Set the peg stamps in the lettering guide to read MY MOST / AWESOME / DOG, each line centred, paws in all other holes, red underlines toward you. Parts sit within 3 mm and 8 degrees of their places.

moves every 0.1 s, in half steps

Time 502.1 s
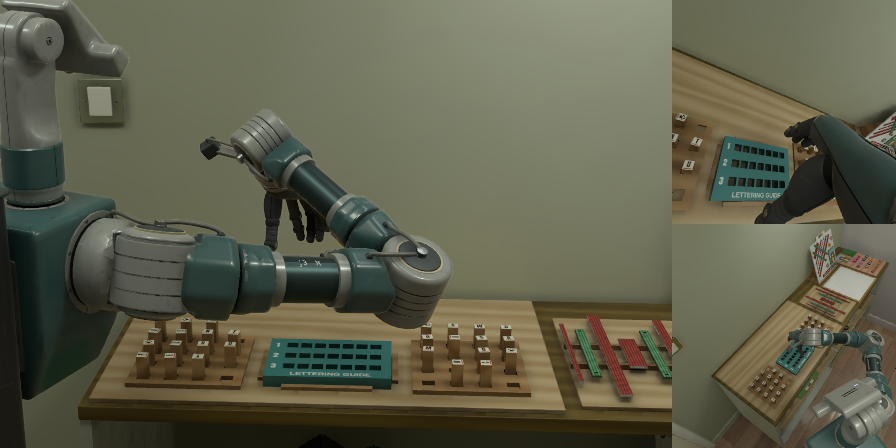C518 R483647672500600500544500590096t515488623i521606624m504606625r487607622l472604602e524633596

R496498499
B500498504
B499491513
R498500500 B499482528
B499472543
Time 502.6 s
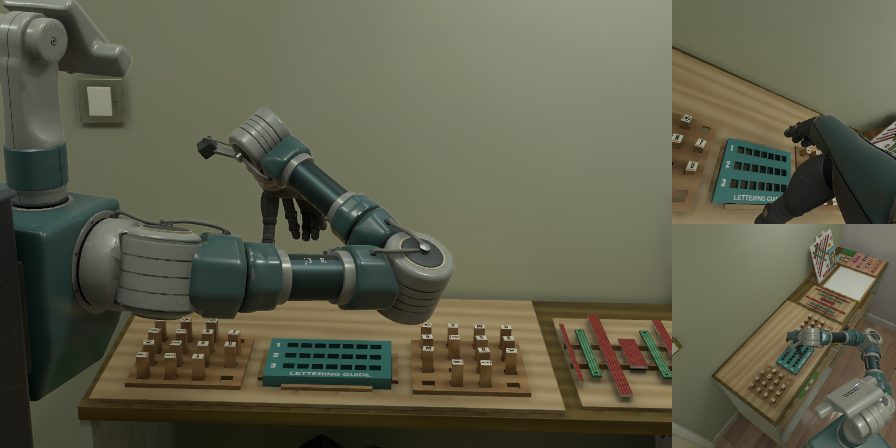C518 R481646674500600500539500592096t515488623i521606624m504606625r487607622l472604602e526633598

B500463556
B500456565
B500452573
B500449579
B500447582
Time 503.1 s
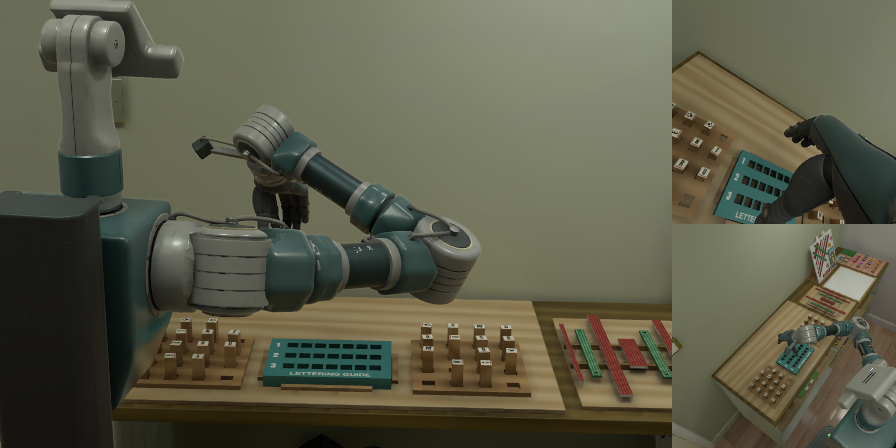C518 R475647681500600500516500599096t515488623i521606624m504606625r487607622l472604602e536633617

B500447582
B500449578
B500453573
B500458564
B500465554
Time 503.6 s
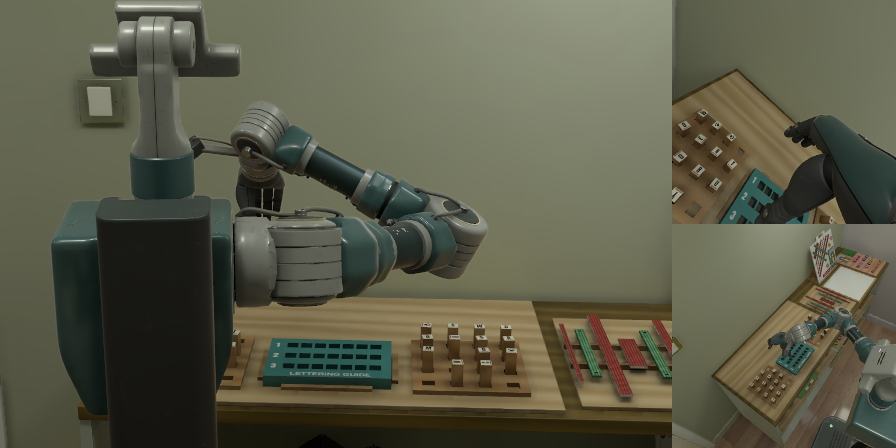C518 R467647687500600500491500600096t515488623i521606624m504606625r487607622l472604602e541633642

B500473542
B499482528
B499491514
hold
hold
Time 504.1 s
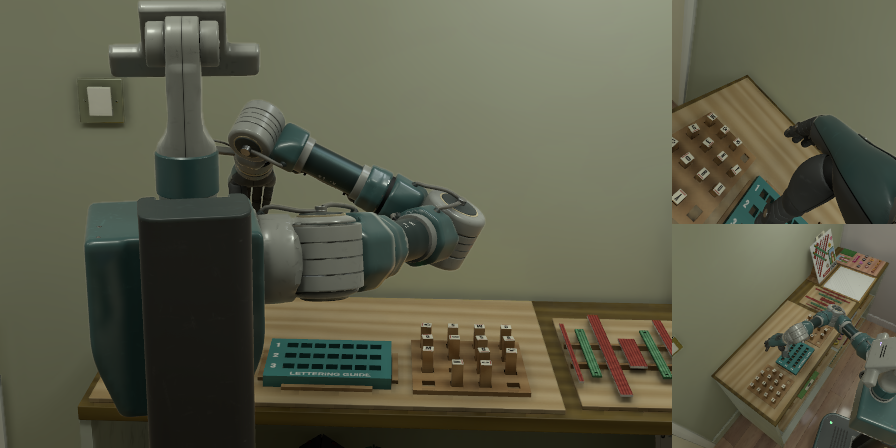C518 R464647688500600500484500599096t515488623i521606624m504606625r487607622l472604602e541633650

hold
hold
hold
hold
hold
hold
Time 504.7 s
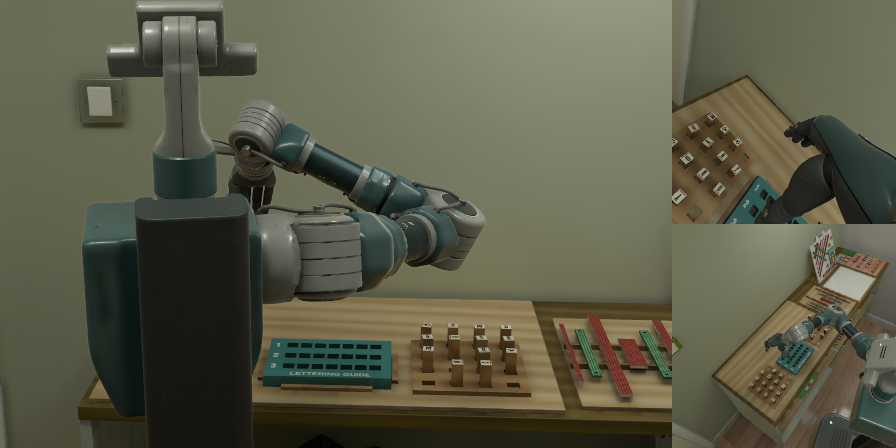C518 R464647688500600500484500599096t515488623i521606624m504606625r487607622l472604602e542633650

Ri499500500m500496500
Ri497500500m500476497r500484501l500495502
Ri496500500m501449480r500456492l502471507
Ri495500500m502445456r502438465l506442491
Rm502466457r503453448l507442463
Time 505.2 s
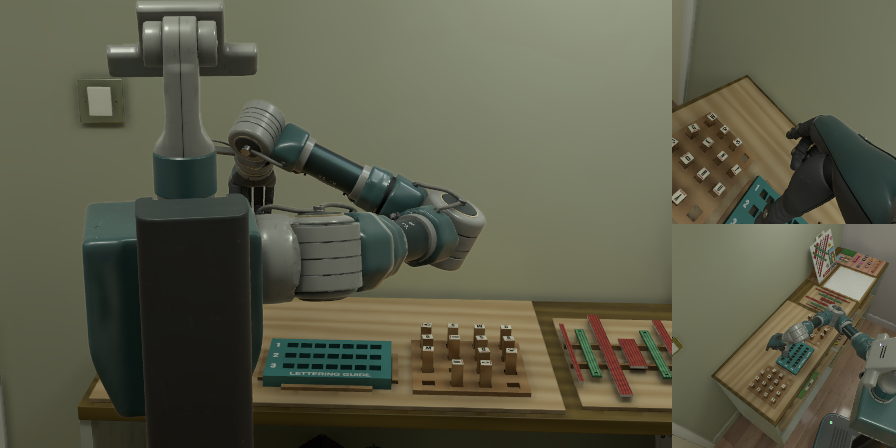C518 R464647688500600500484500599074t515488623i516605624m505548594r488549601l475557603e542633650

Rm501488474r502479458l505468455
Rm501498492l501493470
Rm500499495l500501487
Rr500500498
Rr500500498l500501497
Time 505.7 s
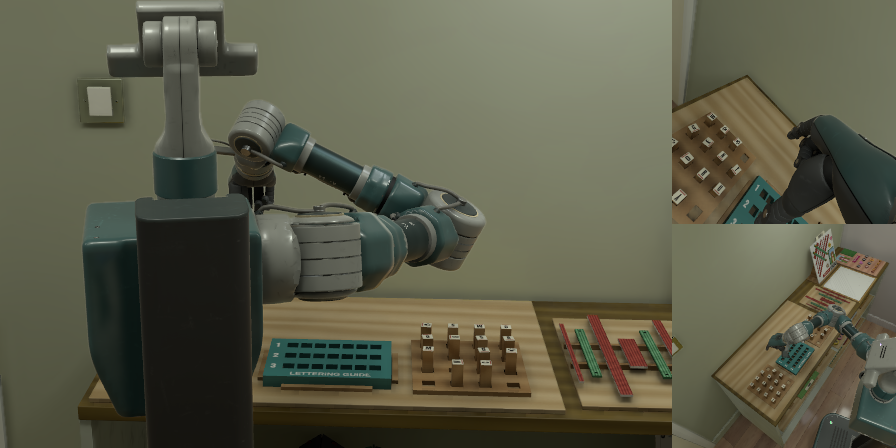C518 R464647688500600500484500599072t515488623i515605624m506543575r490539569l479539561e542633650

R497502497t500505502i500489502r500501497l500500499
R494506499t500511502i500483502l500500499
R487516501500502500500t500511501i500484501
R481524503t500512500i500489500
R474534504500504500500t500510500i500489500
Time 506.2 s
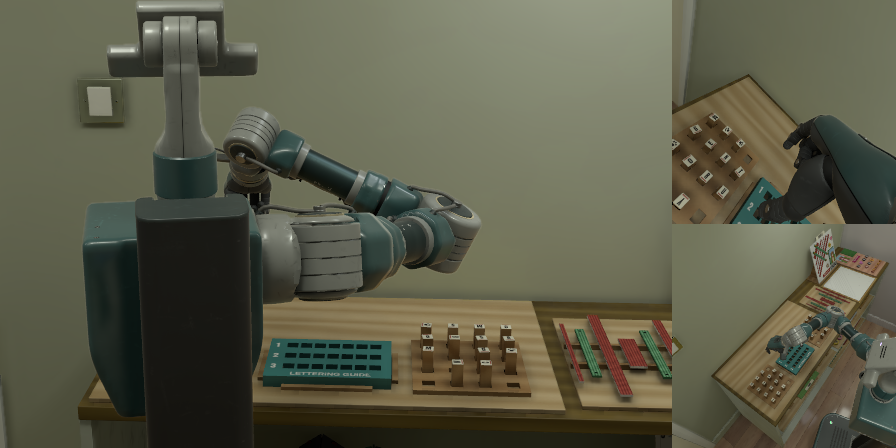C518 R461650689500600500485500599047t515502625i515586626m506543575r490540566l478539560e540635650

R472540505t500511500i500489500
R468544504500504500500t500511500i500489500
R468546504500504500500t500510500i500488500
R466546504502504500500t500510500i500489500
R467546506502504499500t500509500i500494500
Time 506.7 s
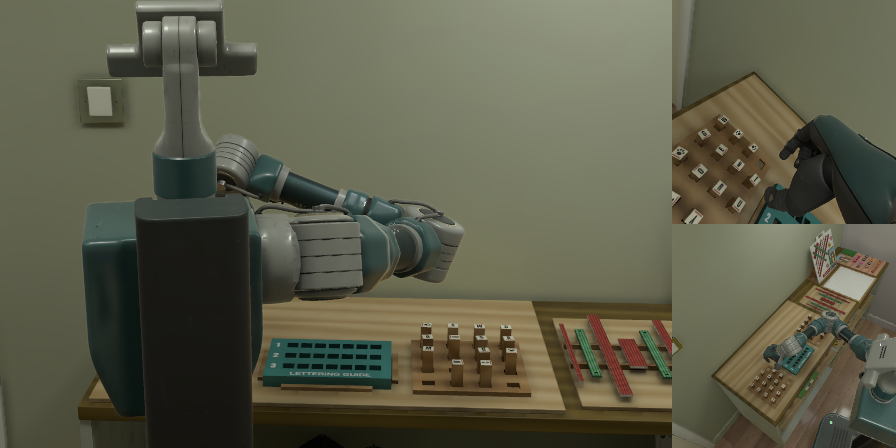C518 R454662691500600500488500599023t515518625i515568626m506543575r490540566l478539560e535640652

R467546506500504498500t500510500i500496500
R467544506500504500500t500501499i500496499
R466546506500504500500t500505499i501492498m500500498r500500498l501500499
R468546504502504500500t500504500i499500500m500501500r500500499l501500500
R467546506502504500500t500504500i500498500
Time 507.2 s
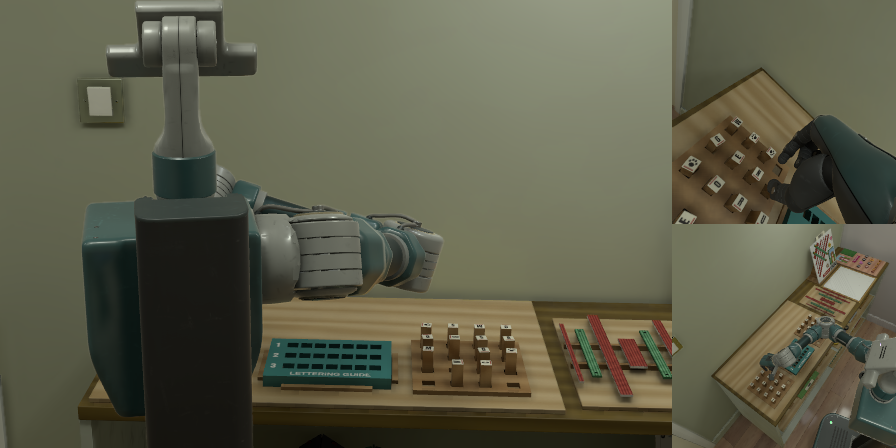C518 R446673693501600501492499600012t515526624i515563625m506544574r490540565l479539559e528645654

R467544506502506500500t500508498i500495498m500500498r500500498l500500498
R466544506t500501500i500501500m500499500r500500501l500500501e469528500
R468546504500504500500i500505501m500500501r500500501l500500501
R470544505500504500500
R474538506
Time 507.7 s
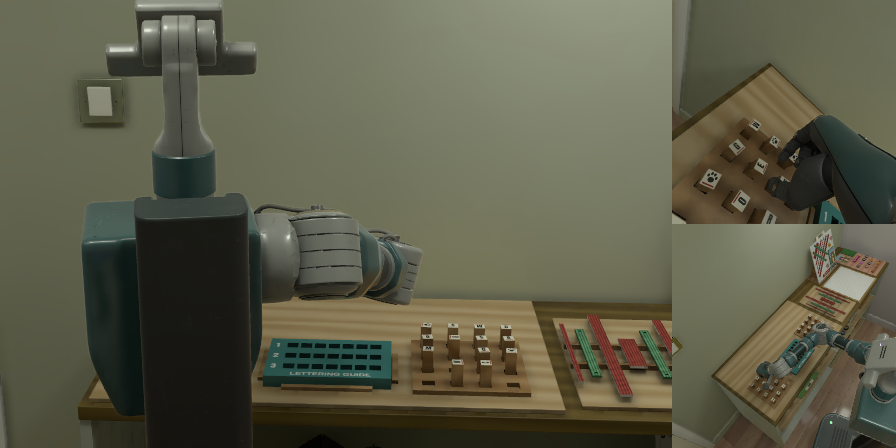C518 R438685695500600500496500600012t515528624i516565625m506544575r490540566l479539560e520651654

R478528505502502500500i499501500
R484520500500502500500
R490512499
hold
hold
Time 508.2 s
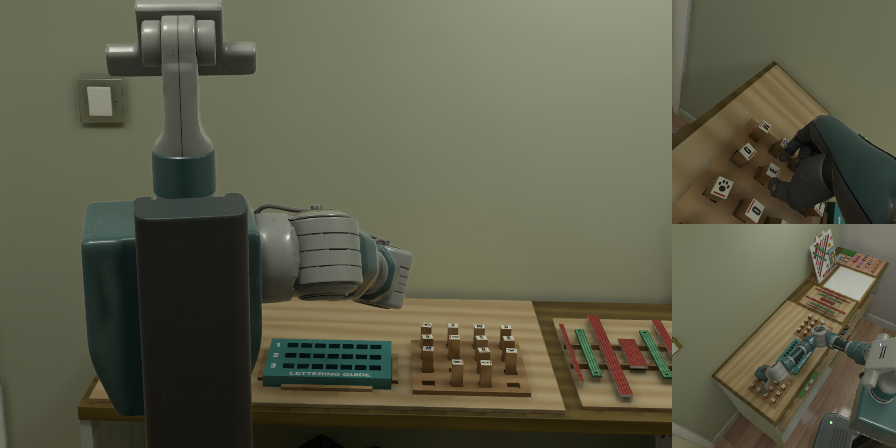C518 R436689696500600500497500600012t515528624i515566625m506544575r490540566l479539560e517653654

hold
hold
hold
R499498496
R497498495
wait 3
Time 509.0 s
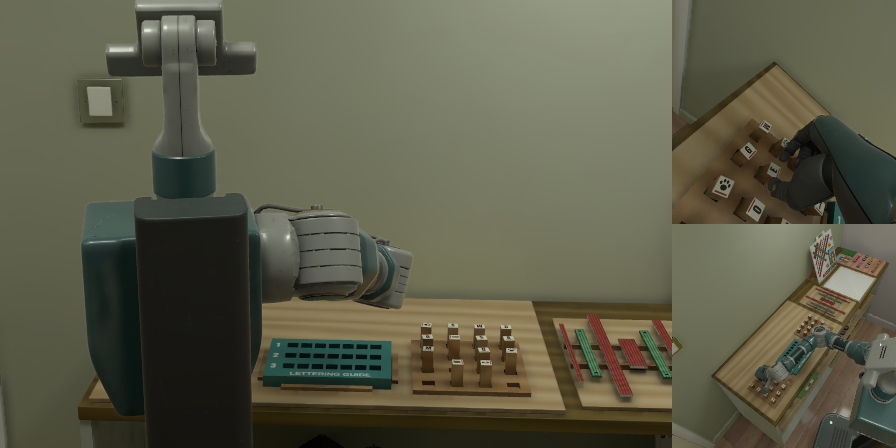C518 R435689696500600500496500600012t515528624i515566625m506544575r490540566l479539560e517653655

R498514500502502499500
R498530501t500503500i500497500
R498538500t500505500i501495500
R500528500
R500518498t500504500i501495500
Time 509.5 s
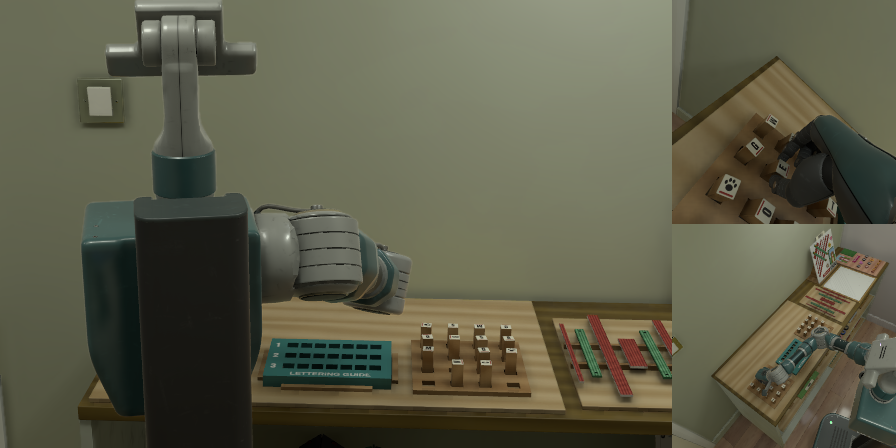C518 R435695696501600501497499600007t515531624i516562626m506544575r490540566l479539560e517655654

Rt500502499i500497499
Rt501507498i501492498m500500498r500500498l500500499
Rt501512496i502488496m500500497r500500497l501500497
Rt501514495i502487495m500500497
R499488498t501514496i502486495m500500497r500500497l501501497
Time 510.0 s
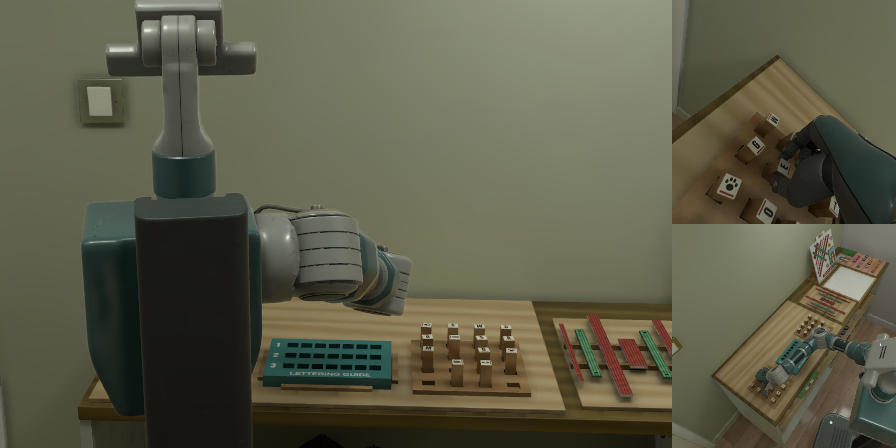C518 R435696696501600501497499600005t515533624i516560625m506544572r490540563l479539557e517656653

R499470498m500500497r500500497
R500446498500508500500m500500497l500500498
R507428496500520500500m500500497r500500497l500500498e492450525
R522424493500536500500e496428530
R544436490500554500500m500500497r500501497l500501498e503418528
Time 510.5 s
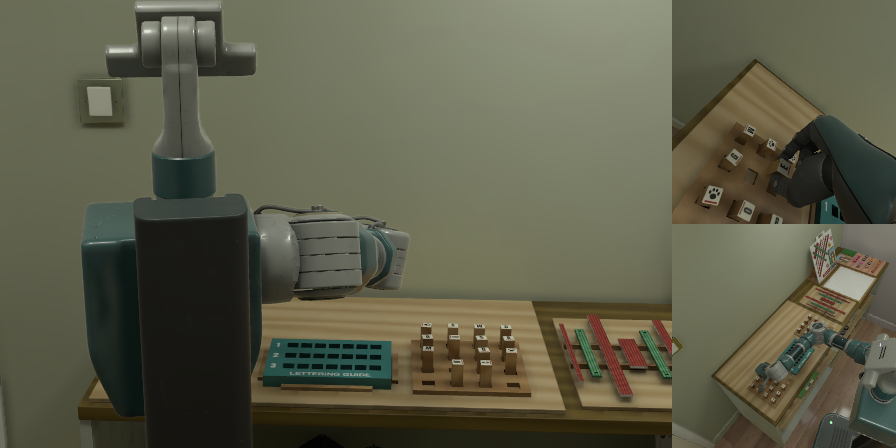C518 R439681696501600501515499599005t515532624i516560625m506544568r490540559l479540554e516647658

R569460487498572500500e512422519
R595482483498586500500m500500497r500501498l500501498e526426511
R617496478498592500500e539432502
R628500475500594500500m500500497r500501498l500501498e553434493
R633500474500594498500e557428488
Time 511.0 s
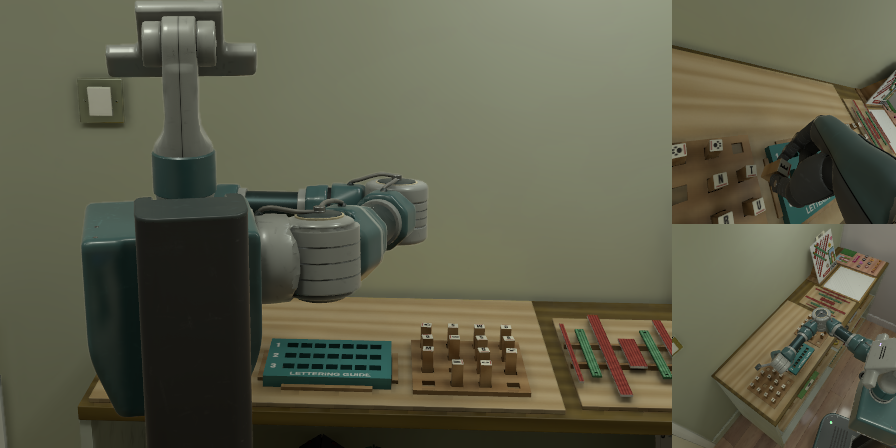C518 R465678691500600501577499563005t515532624i516560625m506544563r490541556l478542551e524629659

R632498476500596498500e556424483
R625500478498590500500m500501500r499502500
R611506479498580500500
R589516481498564500500
R563522487500546498500
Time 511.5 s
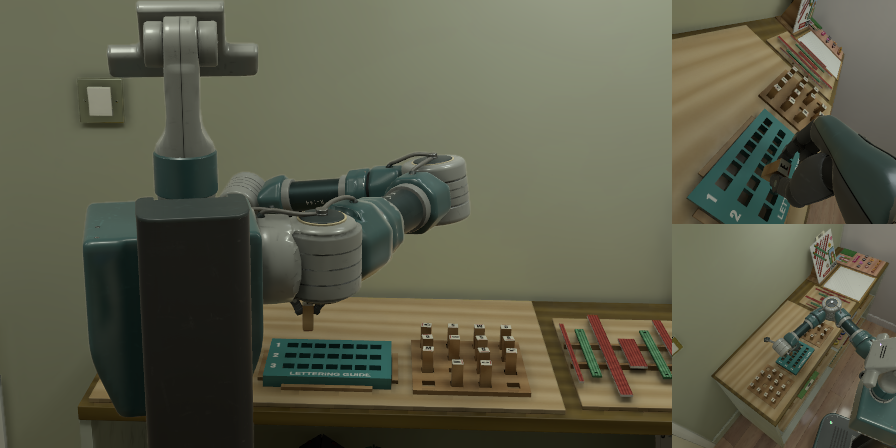C518 R492679686500600501600500501005t515532624i516560625m507545563r490543556l478542551e538618654

R537520491500528498500
hold
R501502496
hold
hold
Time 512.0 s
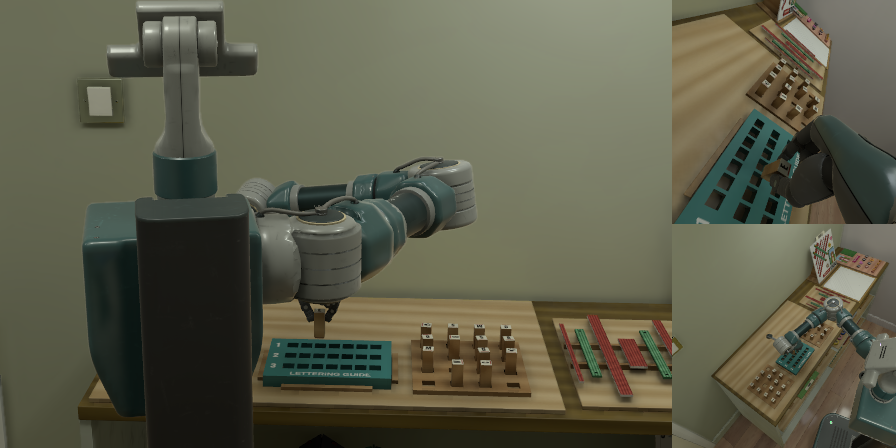C518 R495682685501600501600499493005t515532624i516560625m507545563r490543556l478542551e540620652

R496514499498500500500
R494528499496500499500
R494540499
R496542499
R499538498
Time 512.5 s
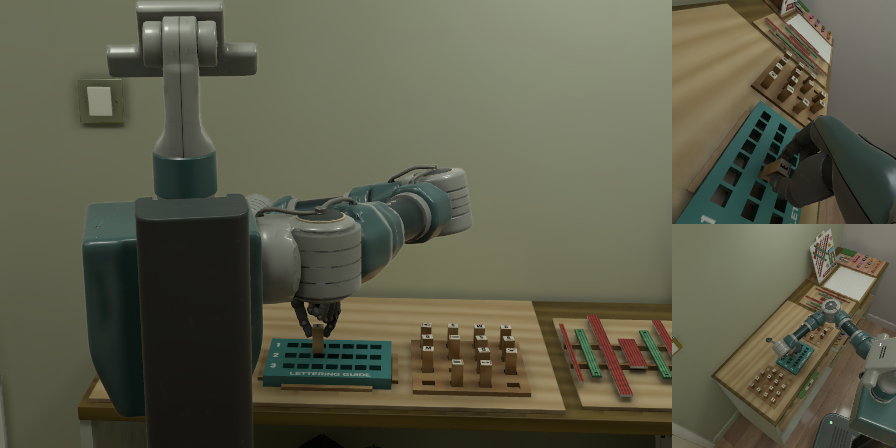C518 R495690686502600499600498493005t515532624i516560625m507545563r490543556l478542551e539623653

R500530498
R499526496
R499522498
R499514498
Rt503514496i502487496
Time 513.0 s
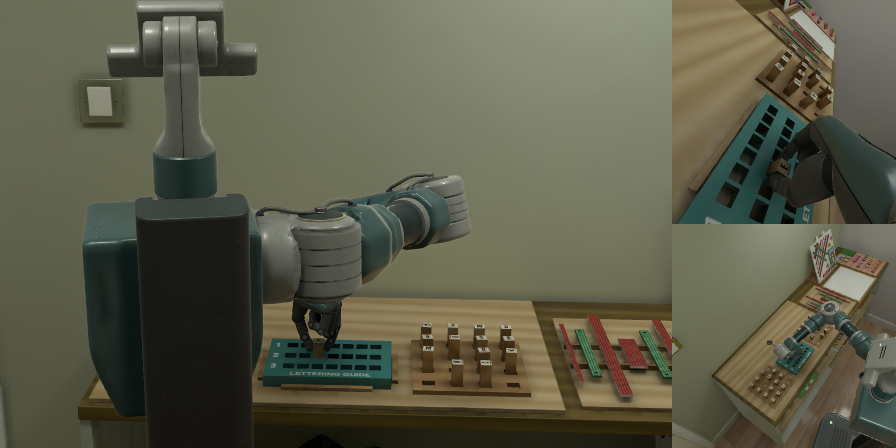C518 R495695686502600499600498493005t515532624i516560625m507545563r490543556l478542551e538626653

Re475424516
Re475424516
Re475424516
hold
hold
R499500498t500506498i500493498
